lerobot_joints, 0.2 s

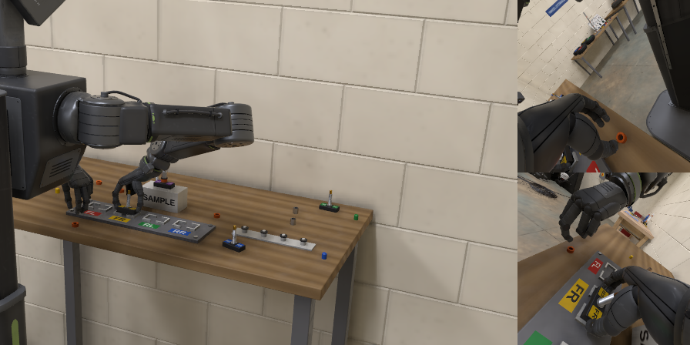R joints 84 41 -112 107 108 -37 -38, 405 -59 892, -13 0 -99, 0 100 0, 51, tips 13 8 105, 20 72 105, 6 72 105, -9 36 47, -18 35 43. L joints 86 41 -115 130 86 -37 -26, 288 29 913, 0 0 -100, 34 94 0, 30, tips 13 -18 104, 20 -61 105, 5 -60 105, -9 -34 55, -18 -33 50. Torso joints 761. Base. Camera -1048 -973 1567, 89 33 -31, 37 -93 5
{"right_j1.pos": 84.4, "right_j2.pos": 41.5, "right_j3.pos": -112.0, "right_j4.pos": 107.1, "right_j5.pos": 108.2, "right_j6.pos": -37.4, "right_j7.pos": -38.1, "right_grip.pos": 63, "right_thumb_x.pos": 13.2, "right_thumb_y.pos": 8.4, "right_thumb_z.pos": 104.5, "right_index_x.pos": 19.9, "right_index_y.pos": 72.1, "right_index_z.pos": 105.5, "right_middle_x.pos": 5.8, "right_middle_y.pos": 72.2, "right_middle_z.pos": 105.5, "right_ring_x.pos": -8.9, "right_ring_y.pos": 35.8, "right_ring_z.pos": 46.8, "right_little_x.pos": -18.3, "right_little_y.pos": 34.7, "right_little_z.pos": 43.0, "left_j1.pos": 86.0, "left_j2.pos": 40.6, "left_j3.pos": -114.6, "left_j4.pos": 130.1, "left_j5.pos": 85.6, "left_j6.pos": -36.8, "left_j7.pos": -26.4, "left_grip.pos": 37, "left_thumb_x.pos": 12.8, "left_thumb_y.pos": -18.2, "left_thumb_z.pos": 104.2, "left_index_x.pos": 19.8, "left_index_y.pos": -60.8, "left_index_z.pos": 105.4, "left_middle_x.pos": 5.2, "left_middle_y.pos": -60.4, "left_middle_z.pos": 105.3, "left_ring_x.pos": -8.5, "left_ring_y.pos": -34.0, "left_ring_z.pos": 55.2, "left_little_x.pos": -17.6, "left_little_y.pos": -33.2, "left_little_z.pos": 49.7, "t1.pos": 761.3, "forward.pos": 0.0, "left.pos": 0.0, "turn_left.pos": 0.0}

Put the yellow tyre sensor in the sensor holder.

{"right_j1.pos": 86.2, "right_j2.pos": 42.1, "right_j3.pos": -114.6, "right_j4.pos": 110.6, "right_j5.pos": 99.9, "right_j6.pos": -32.9, "right_j7.pos": -32.9, "right_grip.pos": 45, "right_thumb_x.pos": 13.6, "right_thumb_y.pos": 23.7, "right_thumb_z.pos": 103.2, "right_index_x.pos": 18.9, "right_index_y.pos": 63.8, "right_index_z.pos": 105.1, "right_middle_x.pos": 5.4, "right_middle_y.pos": 64.0, "right_middle_z.pos": 104.3, "right_ring_x.pos": -9.1, "right_ring_y.pos": 36.0, "right_ring_z.pos": 46.4, "right_little_x.pos": -17.9, "right_little_y.pos": 34.7, "right_little_z.pos": 43.1, "left_j1.pos": 86.0, "left_j2.pos": 40.6, "left_j3.pos": -114.5, "left_j4.pos": 130.0, "left_j5.pos": 85.8, "left_j6.pos": -36.8, "left_j7.pos": -26.6, "left_grip.pos": 37, "left_thumb_x.pos": 12.8, "left_thumb_y.pos": -17.4, "left_thumb_z.pos": 104.6, "left_index_x.pos": 19.7, "left_index_y.pos": -61.0, "left_index_z.pos": 105.0, "left_middle_x.pos": 5.2, "left_middle_y.pos": -60.6, "left_middle_z.pos": 105.3, "left_ring_x.pos": -8.6, "left_ring_y.pos": -34.1, "left_ring_z.pos": 55.1, "left_little_x.pos": -18.1, "left_little_y.pos": -33.1, "left_little_z.pos": 49.4, "t1.pos": 761.3, "forward.pos": 0.1, "left.pos": -0.1, "turn_left.pos": 0.0}
